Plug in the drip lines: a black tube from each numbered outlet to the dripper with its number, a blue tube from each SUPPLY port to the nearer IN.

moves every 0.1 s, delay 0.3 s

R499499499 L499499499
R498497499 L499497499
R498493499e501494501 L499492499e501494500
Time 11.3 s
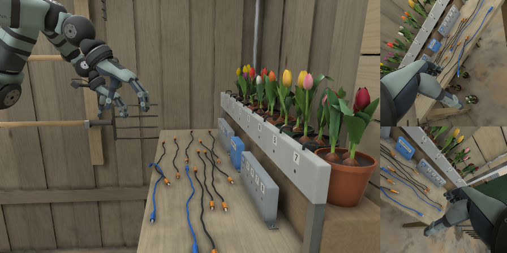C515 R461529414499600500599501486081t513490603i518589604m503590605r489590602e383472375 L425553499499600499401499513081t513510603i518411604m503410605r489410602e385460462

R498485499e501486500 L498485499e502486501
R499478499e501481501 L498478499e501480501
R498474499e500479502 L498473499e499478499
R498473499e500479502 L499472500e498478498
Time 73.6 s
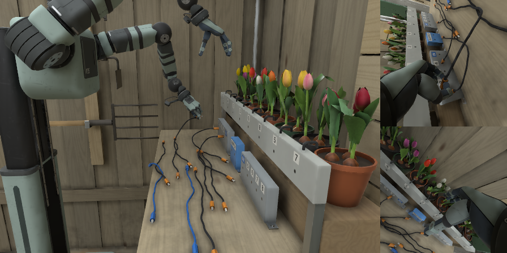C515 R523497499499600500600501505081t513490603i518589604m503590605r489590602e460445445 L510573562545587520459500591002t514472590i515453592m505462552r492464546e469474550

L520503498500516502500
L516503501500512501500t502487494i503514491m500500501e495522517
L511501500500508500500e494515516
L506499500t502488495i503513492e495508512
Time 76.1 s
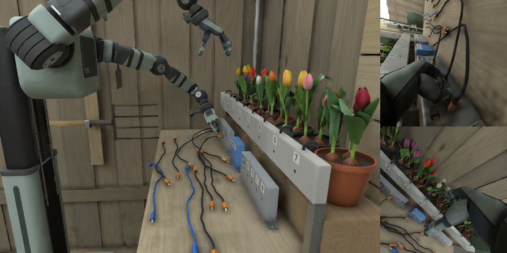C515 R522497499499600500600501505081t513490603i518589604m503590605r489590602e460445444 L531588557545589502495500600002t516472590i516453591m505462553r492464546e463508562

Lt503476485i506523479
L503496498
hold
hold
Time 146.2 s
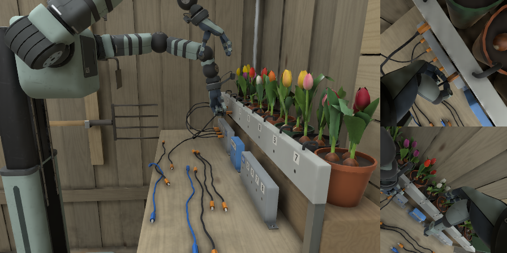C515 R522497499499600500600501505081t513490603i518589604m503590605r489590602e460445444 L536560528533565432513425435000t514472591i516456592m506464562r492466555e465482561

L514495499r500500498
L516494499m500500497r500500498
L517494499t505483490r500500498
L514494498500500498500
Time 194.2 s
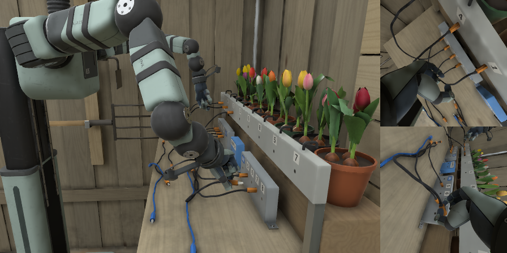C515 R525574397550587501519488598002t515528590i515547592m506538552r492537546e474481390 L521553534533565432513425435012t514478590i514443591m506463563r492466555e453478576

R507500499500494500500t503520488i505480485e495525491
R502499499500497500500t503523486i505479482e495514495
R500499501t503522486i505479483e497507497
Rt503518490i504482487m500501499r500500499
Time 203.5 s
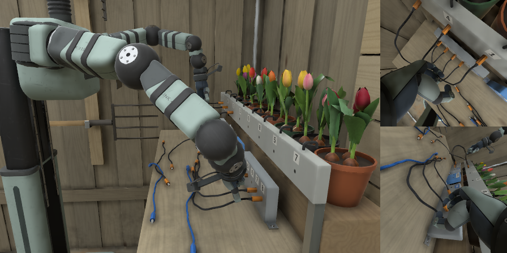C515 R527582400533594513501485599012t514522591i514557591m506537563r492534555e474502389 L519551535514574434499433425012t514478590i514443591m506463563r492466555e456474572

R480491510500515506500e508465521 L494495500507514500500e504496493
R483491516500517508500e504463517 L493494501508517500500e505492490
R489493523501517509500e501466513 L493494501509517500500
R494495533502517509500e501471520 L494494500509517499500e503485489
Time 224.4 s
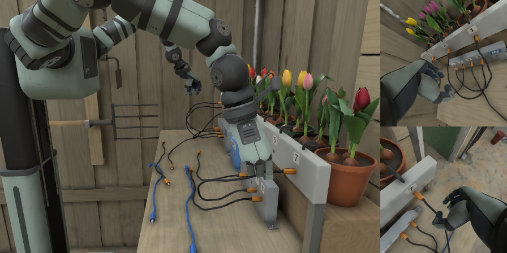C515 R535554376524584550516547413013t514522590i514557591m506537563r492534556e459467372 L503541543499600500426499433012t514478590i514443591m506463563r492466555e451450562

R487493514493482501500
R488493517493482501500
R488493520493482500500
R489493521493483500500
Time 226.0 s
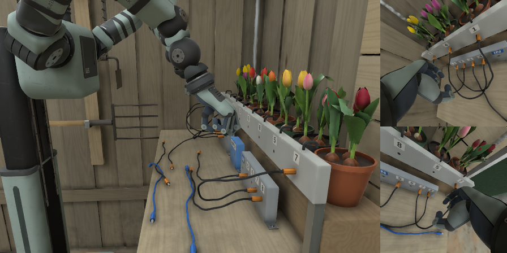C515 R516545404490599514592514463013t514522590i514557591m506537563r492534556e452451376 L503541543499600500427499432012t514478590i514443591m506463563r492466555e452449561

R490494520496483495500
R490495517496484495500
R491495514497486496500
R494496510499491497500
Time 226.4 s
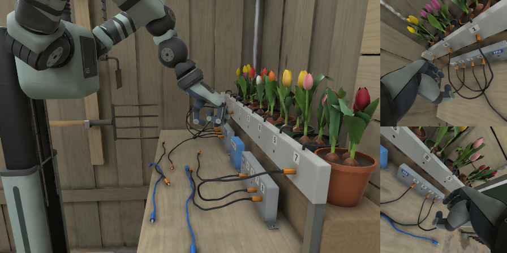C515 R512542412495600505599506487013t514522590i514557591m506537563r492534556e450448376 L503541543500600500427499432012t514478590i514443591m506463563r492466555e452450561

R496498506500495498500
hold
R499499501
R499499500500500500500
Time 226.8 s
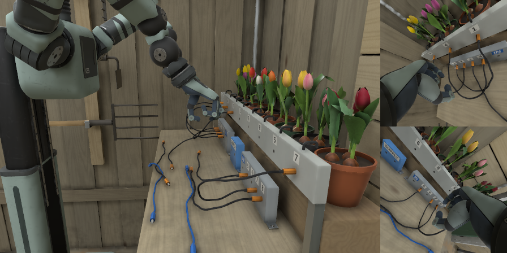C515 R509541418500600501600500505013t514522590i514557591m506537563r492534556e449447376 L503541543500600500427499432012t514478590i514443591m506463563r492466555e452450561

R499499500
B499501499
B497509499
B492524500
B489536500
B488540500
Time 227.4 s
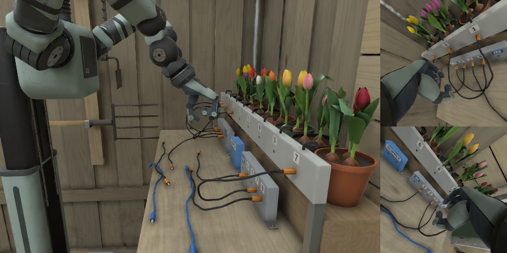C515 R509541418500600500600500506013t514522590i514557591m506537563r492534556e448447375 L503541543499600500427499432012t514478590i514443591m506463563r492466555e452450561

B490533500
B494519500
hold
hold
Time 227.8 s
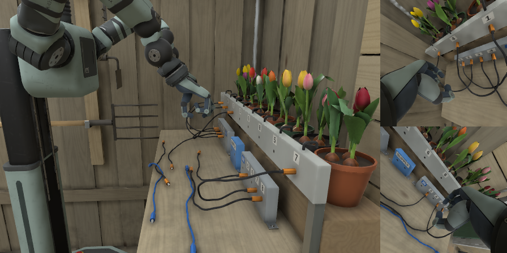C515 R504540430500600500600500506013t514522590i514557591m506537563r492534556e444447388 L498541556500600500427500432012t514478590i514443591m506463563r492466555e447450574

hold
hold
hold
hold
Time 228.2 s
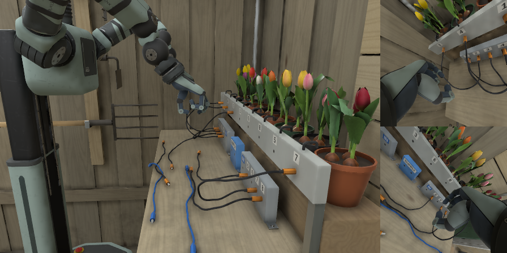C515 R503541435500600501600500506013t514522590i514557591m506537563r492534556e441448392 L497541560500600500427499432012t514478590i514443591m506463563r492466555e446449577

hold
hold
hold
R496509501497498500500
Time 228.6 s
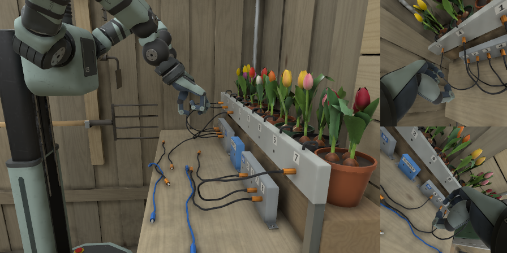C515 R502540435500600500600500506013t514522590i514557591m506537563r492534556e442447393 L496541561500600500427499432012t514478590i514443591m506463563r492466555e445450578

R492518505493497499500
R488528509490495499500
R486536511487493499500
R485542511486492498500
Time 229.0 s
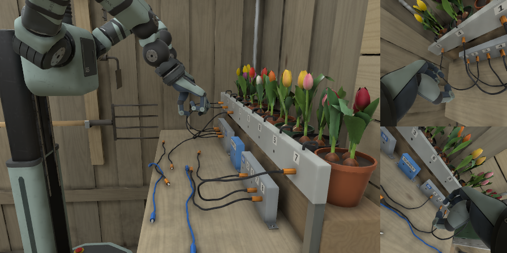C515 R502542435500600499600500507013t514522590i514557591m506537563r492534556e443447393 L497541560499600500427500432012t514478590i514443591m506463563r492466555e445450578

R484544510486492497500
R483545510486493497500e539533552
R483545510486493497500e536541557
R482544511486493496500e530549563
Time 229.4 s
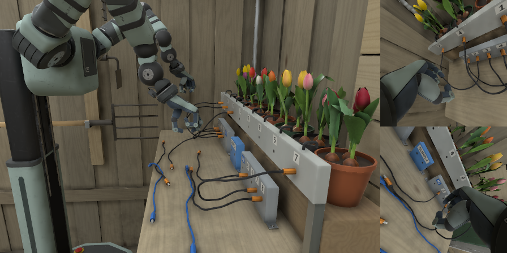C515 R497557438503598481599500516013t514522590i514557591m506537563r492534556e456451407 L496541560500600500427499432012t514478590i514443591m506463563r492466555e445450578

R480542512486493496500
R479535513487492496500
R479527512488493496500e497549568
R482519509490495496500e490539557
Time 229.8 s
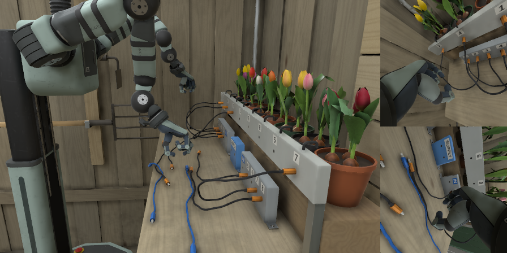C515 R490576442510592462596500527013t514522590i514557591m506537563r492534556e471468431 L497541560500600500427500432012t514478590i514443591m506463563r492466555e445449578

R486513508493496496500
R491507504
hold
R499500499
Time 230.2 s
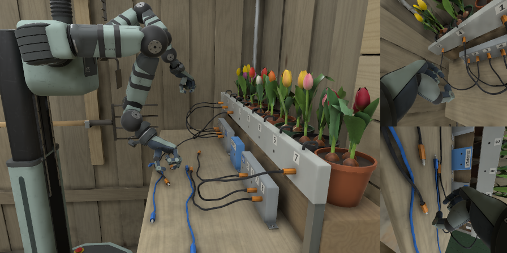C515 R483588447520583448593501537013t514522590i514557591m506537563r492534556e471489458 L497541561500600500427499432012t514478590i514443591m506463563r492466555e445449578

hold
hold
hold
R500508497499501500500
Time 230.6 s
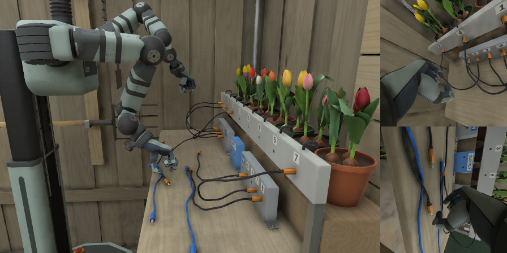C515 R481590448523581446592500539013t514522590i514557591m506537563r492534556e469494463 L497541560499600500427499432012t514478590i514443591m506463563r492466555e445449578

R501517494499502500500
R501519495
R500516497t500501500i500499500
R499510499t500505500i500495500
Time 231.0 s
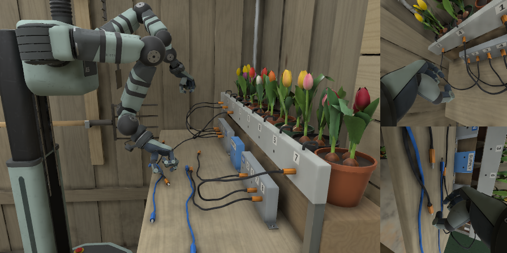C515 R481591448522581446592500538013t514522590i514557591m506537563r492534556e469495463 L496541561500600500427499432012t514478590i514443591m506463563r492466555e445449578

R498505499
R499501499i500495500
R499500499i500495500
Rt500502500
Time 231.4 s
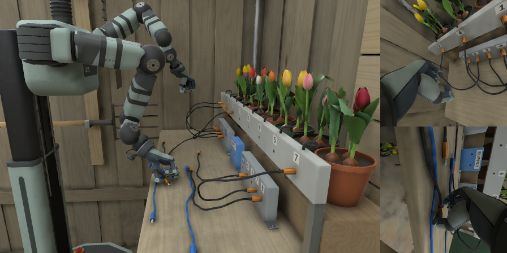C515 R481598447521581445593500537010t514523590i514555591m506537563r492534556e469501462 L497541561499600500427499432012t514478590i514443591m506463563r492466555e445449578

Ri500495500
Rt500500499i500498499
Rt501504497i501495497m500500498r500500498
Rt502509495i502491494m500500497
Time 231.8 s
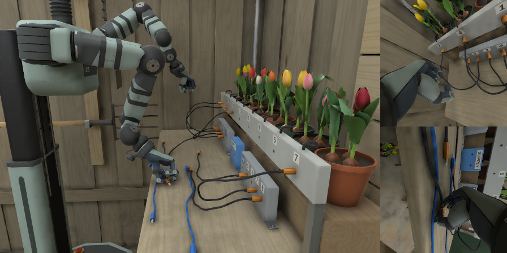C515 R482598447522581445593500537004t514526590i515550592m506537563r492534556e469501462 L496541561500600500427499432012t514478590i514443591m506463563r492466555e445449578

Rt501506497i501494497r500500497
Rt500502500i500497499m500500497
Rr500500498
Rm500500497r500500498
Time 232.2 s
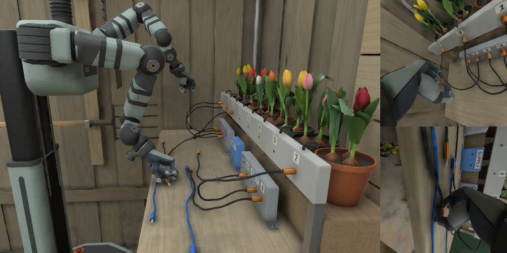C515 R481599447522581445593500537003t515527589i515548591m506537561r492534554e469501462 L497541561499600500427499432012t514478590i514443591m506463563r492466555e445450578

Rt500505499i501495499r500500498
Rt500506498i501494498m500500497r500500498
Rt501511495i502490495r500500498e503502491
Rt502516492i503485491m500500498r500501498e505505483
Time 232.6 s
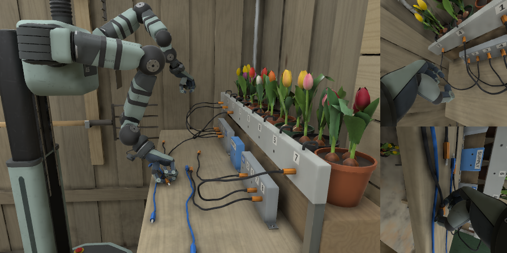C515 R481599447522581445593500537003t515527590i515549591m506537558r492534551e469501462 L496541561500600500427499432012t514478590i514443591m506463563r492466555e445449578

R499500499t502514493i503487492m500501498e505505482
R498496500500499500500t502516492i503485490r500501499e503501489
R498490499t503518490i504483488r500501499e501493499
R498483499500495500500t502515492i503485490m500500499r500501498e503486497
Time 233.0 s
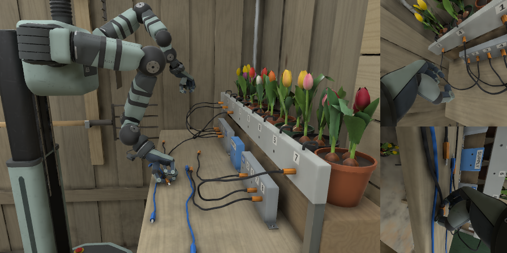C515 R481598447522581445593500537002t514528590i516548592m506537555r492534549e470502459 L496541561500600500427499432012t514478590i514443591m506463563r492466555e445450578

R498478499501490500500t502511495i502488493e504481493
R502478496501486501500e507472483
R506479492501483501500e507461475
R508485490502486501500i500488492e503454480
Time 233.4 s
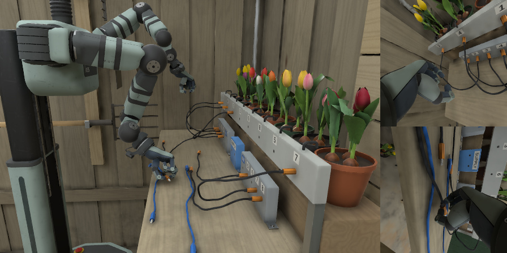C515 R481595447523581446592501540001t514529589i516548591m506538553r492536547e471500456 L497541561500600500427499432012t514478590i514443591m506463563r492466555e445450578

R508490491502491500500t503513493i501486490e498459494
R506494493501493500500t503516491i501484488e493467517
R506494493500493501500t503513493i502486491e487476537
R507494493500494501500t502512494i502487492e484488547
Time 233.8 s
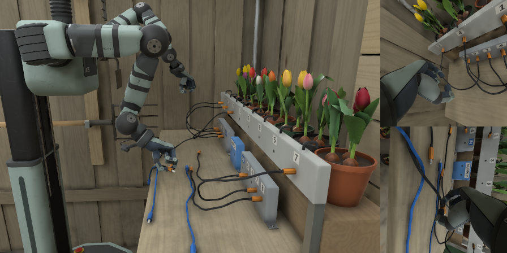C515 R484587444533582453581501559001t514529590i518548592m506538552r492536546e473485449 L497541560499600500427499432012t514478590i514443591m506463563r492466555e445450578

R509493494501494501500t502514492i503485490e485500543
R510494494502494501500t502511495i502488493e493508523
R511495493502493501500e500512505
R512495492502493501500t502513494i502486491e504515498
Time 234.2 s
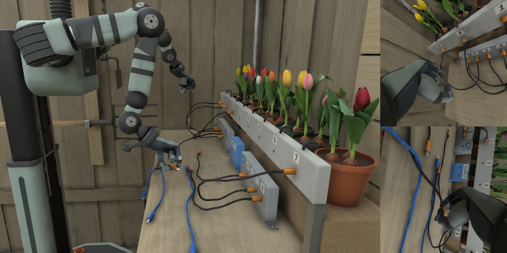C515 R488584441537582457575501567001t515529590i516548591m506538552r492536546e469475460 L496541560499600500427499432012t514478590i514443591m506463563r492466555e445450578

R511495492502492500500t502511495i502488492e506515491
R513494491501491500500e511511479
R519492486501487501500e513501461
R525489482502483502500t501511495e513494448
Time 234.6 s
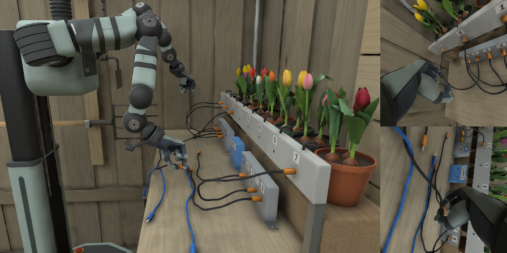C515 R494582438540583462567501574001t515529590i516548592m506538552r492536546e467479466 L497541561499600500427499432012t514478590i514443591m506463563r492466555e445450578

R528487479502481502500t501513493i503486491e509488445
R528488479502481501500t501512494i503487492e504488448
R530487479502481501500t501515492i503485489e501492452
R531488480501482502500i504484489e499498458
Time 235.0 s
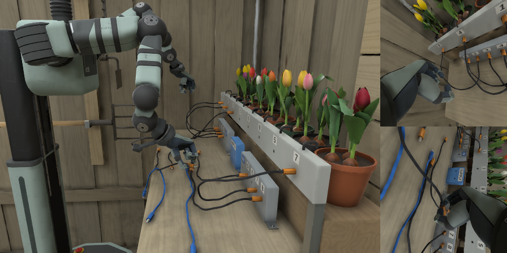C515 R502579433545585471552501585002t516528590i515548591m506538552r492536546e472480452 L497541561500600500427499432012t514478590i514443591m506463563r492466555e445449578

R530491484501482502500t501511495i503488492e498505463
R529495488501482502500e498515466
R527499493500482502500e498522472
R524502497500485501500t501513494i503486491
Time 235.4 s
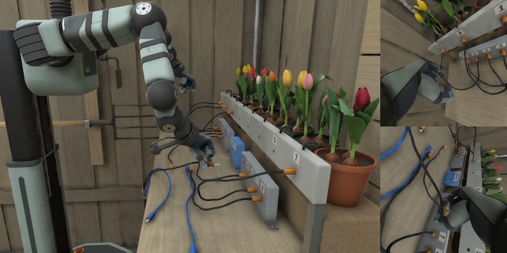C515 R515574424549586486527500596001t515529590i516548591m506538552r492536546e473476431 L497541560500600500427500432012t514478590i514443591m506463563r492466555e445449578

R518502500500489501500t502516491i504484488
R512501501500493500500t502519489i504482486
R506499501500496500500t502515492i504484489e498510488
Rt501511495i503488492r500501500e499504493
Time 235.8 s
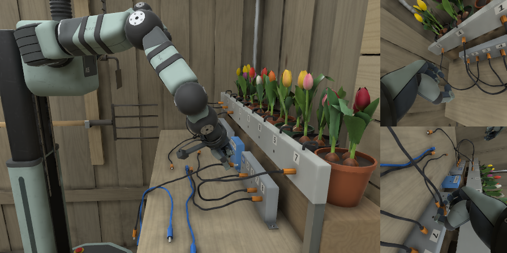C515 R527574421548588499502500600002t515529590i515548591m506538552r492536546e472484419 L497541560500600500427499432012t514478590i514443591m506463563r492466555e445450578

Rt501510496
Rt501510495
hold
R499499501
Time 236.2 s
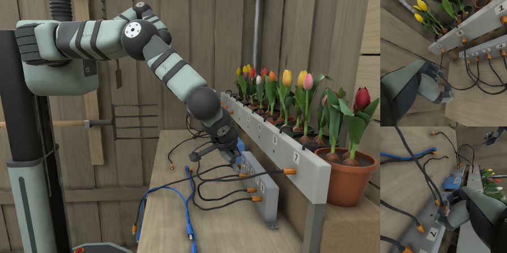C515 R531574421547588503495500600001t515529590i515548591m506538552r492536546e471489414 L497541560500600500427499432012t514478590i514443591m506463563r492466555e445449578

hold
hold
R501509502500499499500
R503519504500498499500
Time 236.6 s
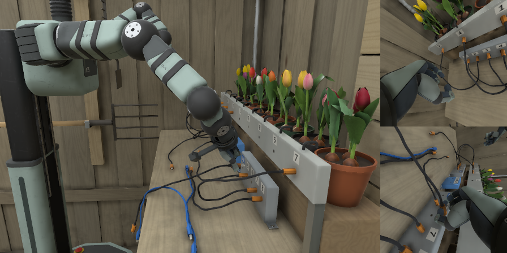C515 R531574421547588503495500600002t515528590i515547591m506538552r492537546e471489414 L497541560499600500427499432012t514478590i514443591m506463563r492466555e445449578

R504526504500498499500
R505527504500497499500
R506522505
R506514504499498499500t501512495i503487492r500499501
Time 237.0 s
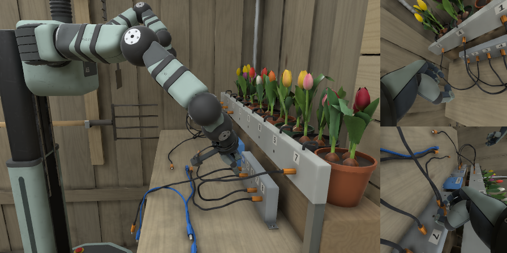C515 R532578422548588504493500600002t515528590i515547591m506538552r492537546e471494413 L496541560500600500427499432012t514478590i514443591m506463563r492466555e445450578

R507506504t501511495i503488492
R507500501500500499500
R507497499500501499500
R506496501
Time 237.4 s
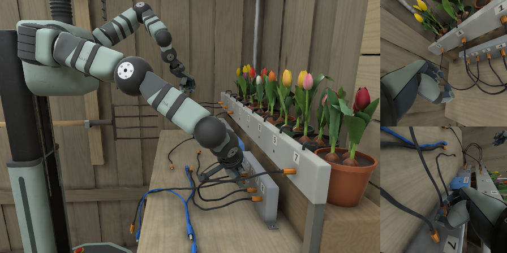C515 R535588424548588505489500599002t515528590i515547591m506538552r492537546e466511409 L497541560499600500427499432012t514478590i514443591m506463563r492466555e445449578

R507497502t501512495i503487492
R508496503t501515493i503485490
R507496503t501517491i504483488
Rt501520489i504481486
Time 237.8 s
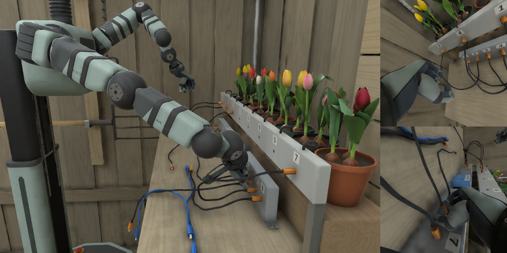C515 R538589423548587504490501599002t515528589i516547591m506538552r492536547e463517407 L496541560500600500427500432012t514478590i514443591m506463563r492466555e445449578

Rt502521488i505479484
R504496502t502523485i505478481
Rt502523486
hold
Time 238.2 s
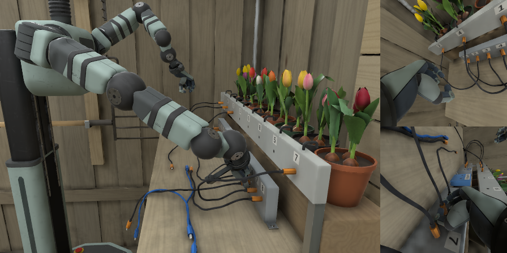C515 R539589423548588504490500599001t516529589i516547590m506538552r492536547e463518408 L496541560500600500427500432012t514478590i514443591m506463563r492466555e445450578

R503496502t502522487
R501496502
R499497502t501514493i503485491
R499497502t500503499i500497499
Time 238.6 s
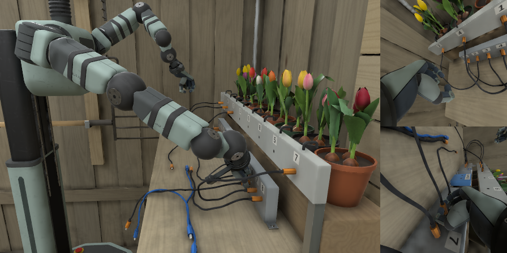C515 R539589423548588504490500599000t516530589i516547590m506538552r492536547e463518408 L496541560500600500427500432012t514478590i514443591m506463563r492466555e445450578

R499497502t500499500i500500501
hold
R498497503t500500499i500500499
R494497503t500499500i500500499e504490500
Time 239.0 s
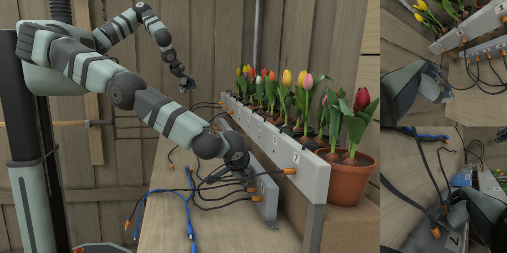C515 R539589423549587504490501600001t516529589i516548590m506538552r492536547e463518408 L497541560499600500427499432012t514478590i514443591m506463563r492466555e445450578

R489497503500499500500t500496501i500503499e507482500
R486496502t500496501i500503499e509478502
R488495500t500497499e507481503
R492496500t499500500i499503501m500499504r500499503
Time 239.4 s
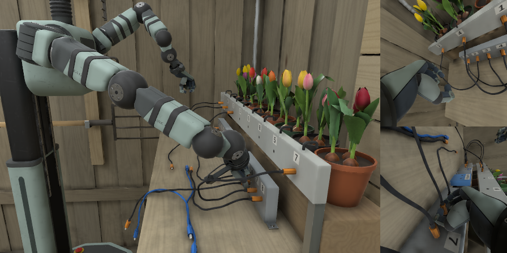C515 R539589423549587504490501600004t516527589i515550591m506538552r492536547e464516408 L497541560499600500427499432012t514478590i514443591m506463563r492466555e445450578

Rm500499505r500499504
Rm500500505r500499505
Rt499500501m499500505r500499505
R498499501500501500500m499500505r500499504
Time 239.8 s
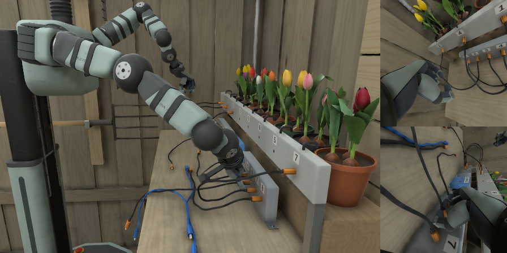C515 R535588423549587505489501599009t516523589i515553590m506537553r492536548e467507408 L496541560500600500427500432012t514478590i514443591m506463563r492466555e445449578

Rt499501501
R498499501500500500500t500504500i501496500m500500502
Rt500505500
Ri500495500
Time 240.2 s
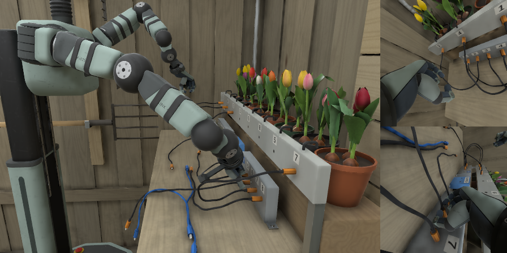C515 R535588423549587505490500599009t515524590i515555591m505537560r492534554e467507408 L497541560499600500427499432012t514478590i514443591m506463563r492466555e445449578

Ri500496500
Ri500496500
R498499501t500502500i501495500
R499499501t500503500i501495500
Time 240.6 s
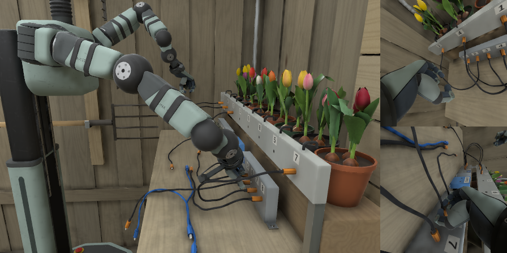C515 R535588423548587505490500599003t515528591i515551591m505537562r492534555e467508408 L497541560499600500427499432012t514478590i514443591m506463563r492466555e445449578

Rt500504500i500501500
R501497501t500502499i500497499
R503497502t501509494i502490494m500500498r500500499
R505496503t501515490i503483490m500500497r500500497
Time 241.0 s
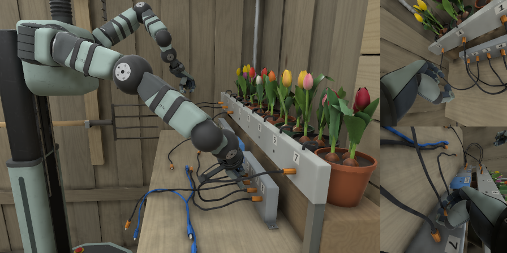C515 R535588423548587505490500599000t515529591i516547592m505537562r492534555e466509408 L496541560500600500427499432012t514478590i514443591m506463563r492466555e445449578

R507495502t502518488i504483488
R509494502m500500497r500500498
R511494502r500500498
R514493501t501517490m500500497r500500498
